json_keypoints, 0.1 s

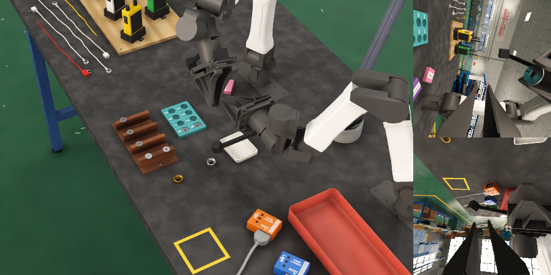R 371 -107 1069, 20 71 -67, -97 6 -23, 18. L 319 -128 1030, -11 -99 4, 1 4 100, 16. Camera 1095 893 2207, -40 -57 -71, -82 57 1
{"right": {"points": [347.3, -192.8, 1149.3, 389.8, -108.2, 1073.1, 352.9, -105.9, 1064.5]}, "left": {"points": [331.7, -9.0, 1024.7, 319.2, -127.5, 1047.7, 318.7, -128.9, 1011.7]}}

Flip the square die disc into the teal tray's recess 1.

{"right": {"points": [353.8, -211.7, 1154.5, 391.2, -128.4, 1074.5, 355.3, -129.5, 1065.1]}, "left": {"points": [331.7, -9.0, 1024.1, 317.0, -127.3, 1046.8, 320.8, -129.1, 1011.1]}}
